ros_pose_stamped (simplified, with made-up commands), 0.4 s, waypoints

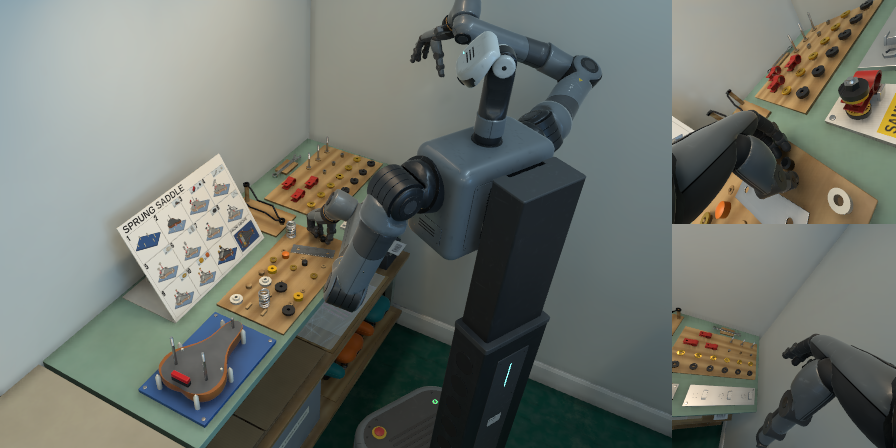R 551 -254 497, 0 0 -100, 100 0 0, 96, tips 17 -13 122, 29 106 123, 6 107 125, -18 107 121. L 515 121 25, 0 -1 -100, -100 -6 1, 30, tips 17 -24 123, 26 -70 124, 6 -70 125, -13 -40 66. Base. Camera -789 953 1287, 65 -44 -62, -54 -84 3
right_pose: {position: {x: 0.5509, y: -0.2536, z: 0.4975}, orientation: {x: -0.708, y: -0.707, z: 0.000, w: 0.000}}
right_gripper: {position: 0.0960}
right_thumb: {thumb_x: 0.0168, thumb_y: -0.0127, thumb_z: 0.1219}
right_index: {index_x: 0.0291, index_y: 0.1060, index_z: 0.1235}
right_middle: {middle_x: 0.0056, middle_y: 0.1070, middle_z: 0.1246}
right_ring: {ring_x: -0.0180, ring_y: 0.1068, ring_z: 0.1211}
left_pose: {position: {x: 0.5153, y: 0.1209, z: 0.0247}, orientation: {x: 0.727, y: -0.686, z: 0.001, w: 0.004}}
left_gripper: {position: 0.0300}
left_thumb: {thumb_x: 0.0168, thumb_y: -0.0236, thumb_z: 0.1234}
left_index: {index_x: 0.0257, index_y: -0.0703, index_z: 0.1243}
left_middle: {middle_x: 0.0056, middle_y: -0.0701, middle_z: 0.1247}
left_ring: {ring_x: -0.0131, ring_y: -0.0403, ring_z: 0.0664}
base: {forward: 0.0000, left: 0.0000, turn_left: 0.000}

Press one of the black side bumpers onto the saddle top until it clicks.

right_pose: {position: {x: 0.5509, y: -0.2535, z: 0.4975}, orientation: {x: -0.708, y: -0.707, z: 0.000, w: 0.000}}
left_pose: {position: {x: 0.5151, y: 0.1215, z: 0.0235}, orientation: {x: 0.729, y: -0.685, z: 0.002, w: 0.004}}
left_gripper: {position: 0.0211}
left_thumb: {thumb_x: 0.0169, thumb_y: -0.0286, thumb_z: 0.1234}
left_index: {index_x: 0.0257, index_y: -0.0663, index_z: 0.1243}
left_middle: {middle_x: 0.0056, middle_y: -0.0651, middle_z: 0.1246}
left_ring: {ring_x: -0.0132, ring_y: -0.0403, ring_z: 0.0665}
